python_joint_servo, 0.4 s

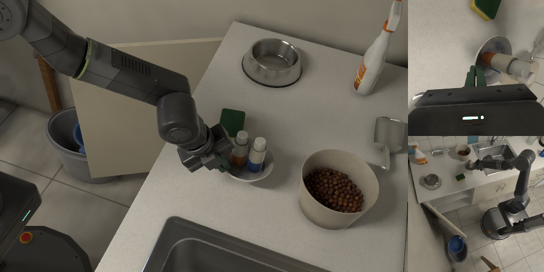R joints -31 36 86 8 27 -104, 600 271 988, 40 32 -86, 67 54 51, 3. Torso joints 465. Camera 712 -329 1804, -17 62 -76, 94 34 7
arm.servo_j([-0.548, 0.631, 1.499, 0.143, 0.479, -1.812])
arm.gripper.move(0.003)
torso.move(0.465)

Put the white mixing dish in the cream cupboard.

arm.servo_j([-0.650, 0.584, 1.604, 0.008, 0.413, -1.582])
arm.gripper.move(0.000)
